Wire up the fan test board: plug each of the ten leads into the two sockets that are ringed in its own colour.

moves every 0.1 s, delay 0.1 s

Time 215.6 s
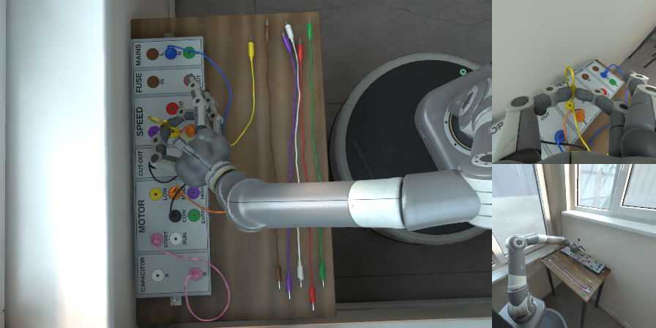C583 R457812307441552562568492572004t500485659i530596675m500512660r470596676e591740268

R501529500i500498501m500474482r500498501e494514482
R500524500t500515489i500496502m500478487r500495502e496515479
R500518500t500512492i500493503m500483491r500493503e497513482
R500509500t500510493i500496502m500486493r500496502
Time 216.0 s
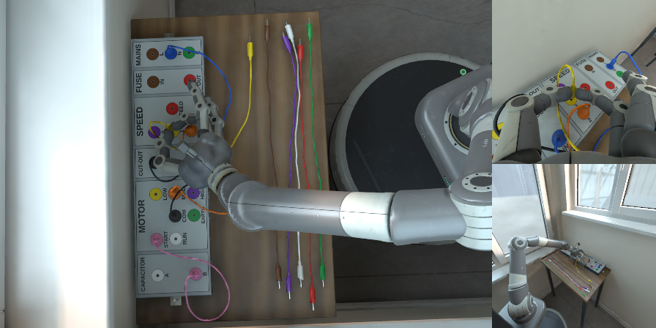C583 R458824307440551562568493573003t500485659i530592677m500512661r470592677e588747258

Ri500499500r500501500
Ri500503499m500486492
hold
Ri500503499r500502499
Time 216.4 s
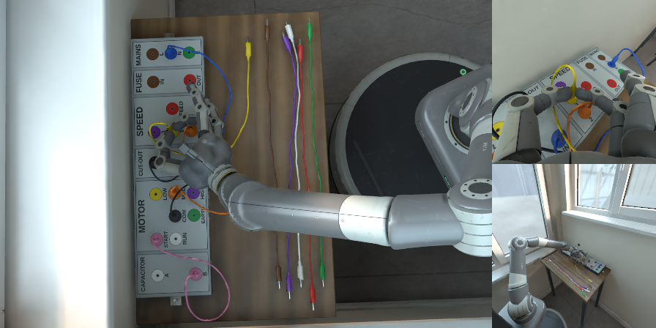C583 R458825307440551561568493573004t500485658i530593677m500512661r470592677e588748258

hold
hold
hold
hold
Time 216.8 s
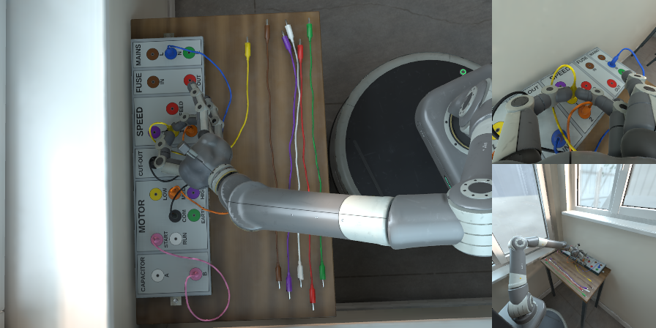C583 R458825307440552561568493573004t500485658i530594677m500512661r470594677e588748258

hold
hold
hold
R500502501502500502500e503512484
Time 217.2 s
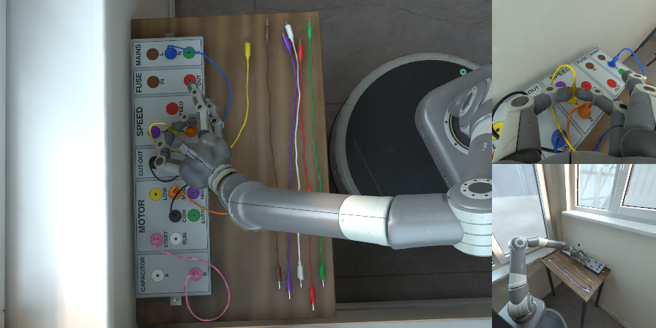C583 R458825307440552561568493573004t500485658i530594677m500512661r470594677e588748258

R500503501503500504500e506523470
R500503498503499504500t500511493m500484490r500501500e508527467
R501500499503500504500t500510494m500485491e508525470
R501501499502500503500
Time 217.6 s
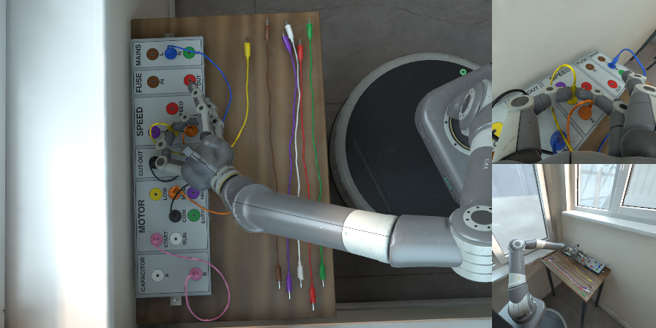C583 R458826307437545563568493573004t500485658i530594677m500512661r470595677e591758245

R500503499e502510489
R500503501e501508493
R500503500e501506495
hold
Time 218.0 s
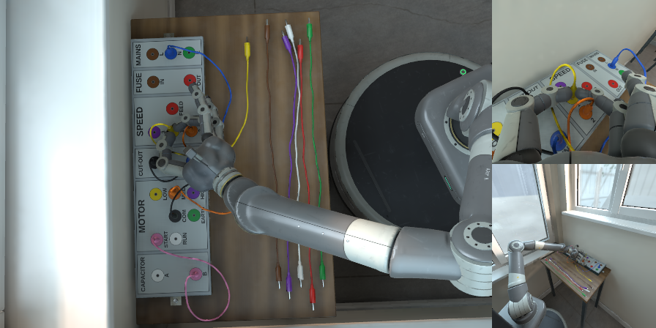C583 R458827307437544563568494573004t500485658i530594677m500512661r470595677e592761242

hold
Rt500511493m500482489
R500502500t500514491m500478486
R500503500502500499500t500516489m500476483
R500504500503500497500t500518488m500472480e498507495
